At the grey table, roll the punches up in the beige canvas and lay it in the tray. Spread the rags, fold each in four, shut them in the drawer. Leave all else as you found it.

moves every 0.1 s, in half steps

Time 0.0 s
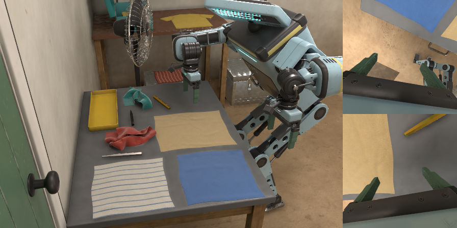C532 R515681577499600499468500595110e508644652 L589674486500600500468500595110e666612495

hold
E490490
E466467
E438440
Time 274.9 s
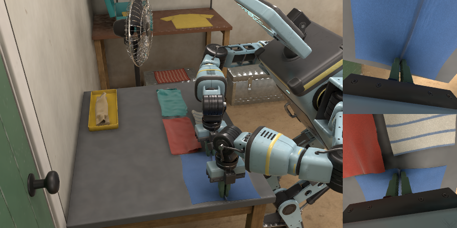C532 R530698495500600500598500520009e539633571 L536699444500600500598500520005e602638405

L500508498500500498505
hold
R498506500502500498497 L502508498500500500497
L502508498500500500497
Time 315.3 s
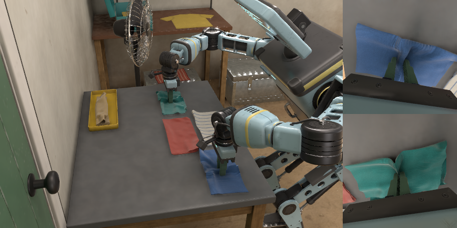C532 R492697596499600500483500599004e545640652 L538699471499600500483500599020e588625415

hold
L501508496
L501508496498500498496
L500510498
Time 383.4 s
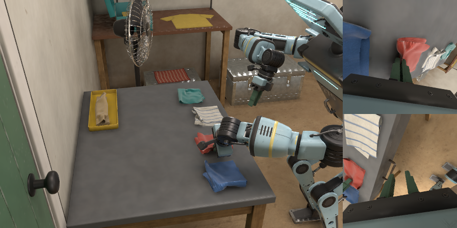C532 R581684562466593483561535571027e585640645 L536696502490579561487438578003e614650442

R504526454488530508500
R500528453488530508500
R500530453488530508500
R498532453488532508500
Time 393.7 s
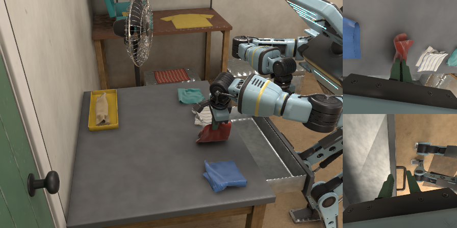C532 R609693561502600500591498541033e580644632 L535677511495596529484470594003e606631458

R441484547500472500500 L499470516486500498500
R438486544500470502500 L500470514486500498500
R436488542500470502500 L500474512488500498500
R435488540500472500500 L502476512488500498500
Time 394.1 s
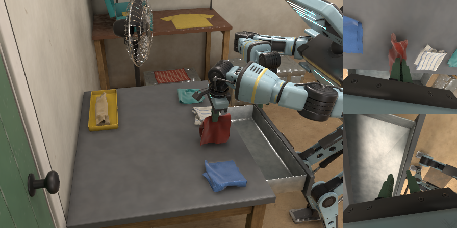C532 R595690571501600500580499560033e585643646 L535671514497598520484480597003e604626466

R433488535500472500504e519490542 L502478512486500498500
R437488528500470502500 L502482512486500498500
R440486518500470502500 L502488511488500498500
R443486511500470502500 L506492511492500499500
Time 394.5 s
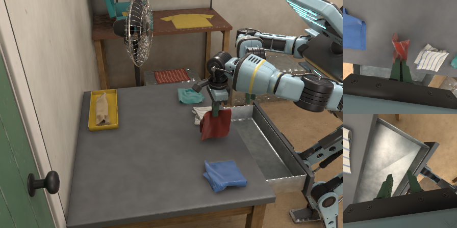C532 R583687576501600500566499575037e588642653 L536668516498599511483489598003e603623473

R442486507498470502500 L512494512494500499500
R440484504496470501500 L518494511496500499500e505484497
R439484504496470501500 L526494513496500499500
R437484502496470501500 L534496514496500499500
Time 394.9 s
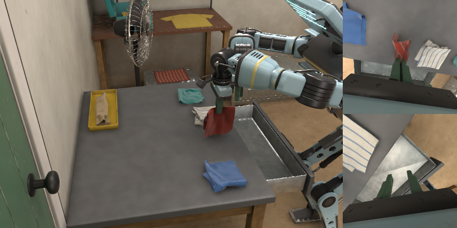C532 R568683578501600497545502589037e588641653 L541666520499600507483493598003e604620473

R437484500496470501500 L540498515496500499500
R435484499496468501500 L544496514496500499500
R435486499496468501500 L548494514
R440486498496470501500e489488478 L550496516496500497500
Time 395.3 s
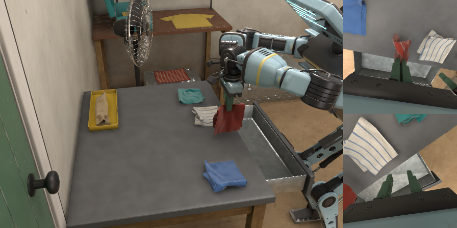C532 R554680578501600494523505597037e587641650 L551665523499600504483495598003e606617467

R443488499495470503500 L550498516496500497500e510480488
R445490499495470503500 L552498517496500499500e510480488
R452492498496470501500 L550498516496500499500
R458494497496470501500 L548500518496500497500
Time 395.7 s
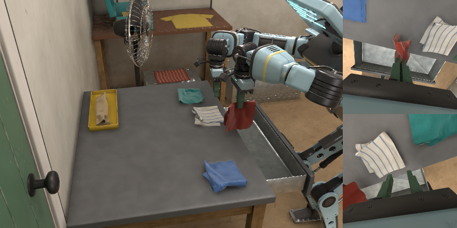C532 R544678577502600492503508600037e585639645 L561665526499600502483498599003e608614464

R462496498498472502500 L544500517496500497500
R467500501498480502500 L542502517
R472504499 L539508519
R474508500500496502500 L537514518
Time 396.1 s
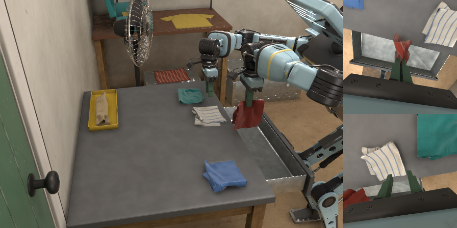C532 R536678577502599490488510599037e583639641 L571666531500600500483500599003e609613464

R476512500 L537522520e502496498
R480516501500496500500 L539528521
R482516499 L539530523
R486520500500498500500 L537534522500500500500
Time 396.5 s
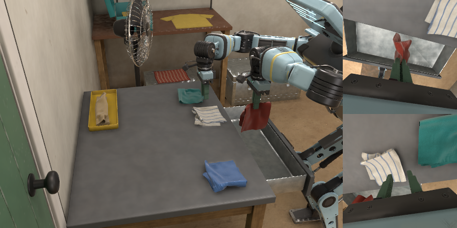C532 R531681577502599490485510598037e582640638 L580673535500600500483500599003e609613464

R490520500500496502500 L535534520
R494512501 L522522514
R498504500
hold
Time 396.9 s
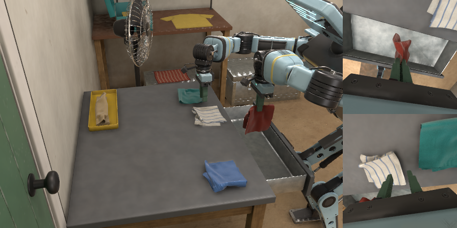C532 R530684577502599490483510598037e582641638 L584676538500600500483500599003e608615465

hold
hold
hold
hold
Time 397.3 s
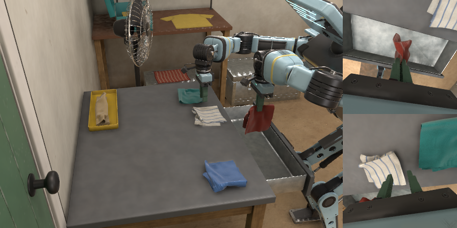C532 R530684577502599490483510598037e582642638 L584676538500600500483500599003e608615465

hold
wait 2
L500504500
R498504498 L499524508
R496508497 L497544516
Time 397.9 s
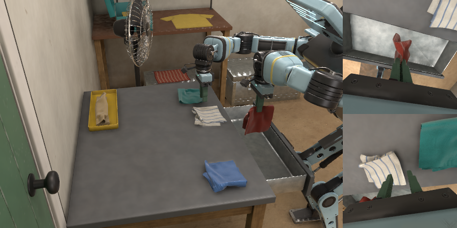C532 R530684577502599490484510598037e582642637 L584678538500600500483500599003e607616465

R496510497 L497552520500502502500
R496510497500500500497 L497550516e488520520
R496510497 L498546512e491516517
R498510498 L497542508
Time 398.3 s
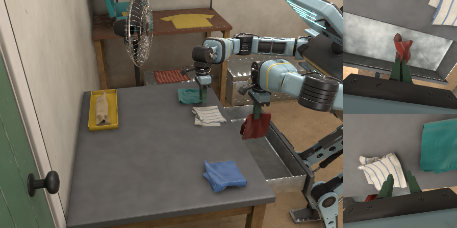C532 R529686576502599490483510598034e582643637 L583688542500600500484500599003e605621469

R498510498 L497540506
R498510498 L499538504
R498510500 L500534500502500500500
R498512500 L501530496504500501500
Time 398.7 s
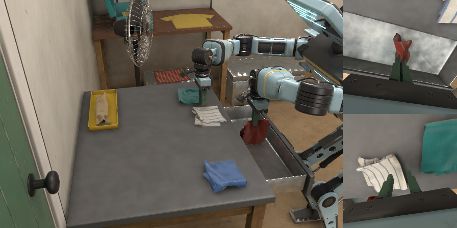C532 R529688576502599490484510598034e582644636 L583697543500600500484500599003e603625470

R500512498 L501528492504500501500
R500510498 L502526490504500501500
R500510500 L502524486508500501500
R500510500 L503524480514500502500e511512457
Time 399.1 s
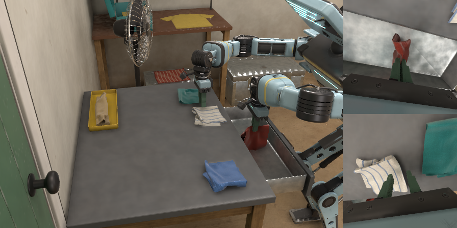C532 R529690576502599490484510598034e582645636 L583703541499600504484496599003e604630466

R500508498 L504524474516500503500
R500506498 L505522468516500503500
R500508500 L506524466514500502500
R500508502 L504522466514500502500
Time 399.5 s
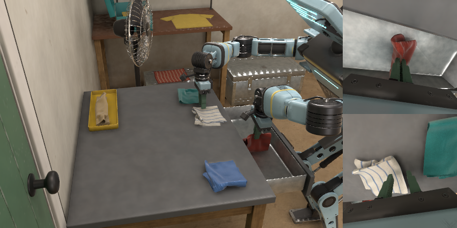C532 R529692575502599490483510598034e582645636 L584709534497599517484483597003e608633454

R500506502 L506524466516500503500
R500506500 L506526466518500503500
R500506498 L506526466520500503500
R500506500 L506526466520500503500
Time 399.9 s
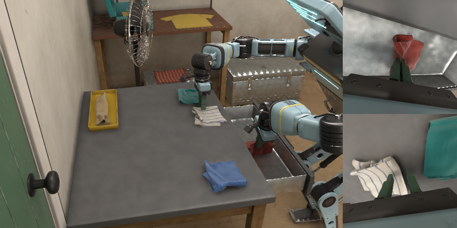C532 R529694576502599490483510598034e582646636 L585714527495595530484470594003e615640441

R500504500 L508526467520500503500
R500504500 L505526468520500503500
R500504500 L505522470518500503500
L505520472516500503500e537516464
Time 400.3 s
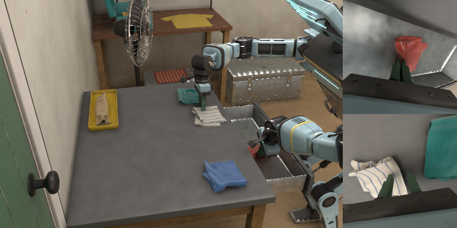C532 R529695576502599490483510598034e582647636 L587720520492590543485456589003e624647430

R500502500 L504518474516500503500
R500502500 L504516474518502503500
R500502500 L504514476518502503500
R500504500 L503514480516500503500
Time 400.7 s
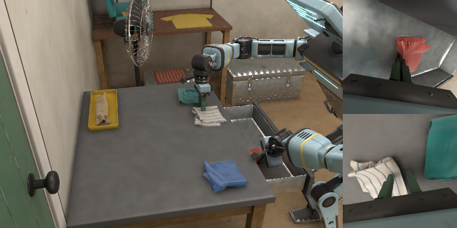C532 R529695576502599490483510598034e582647636 L587723514490583555487445582003e632651423

L502508488
hold
L500500500
hold
hold
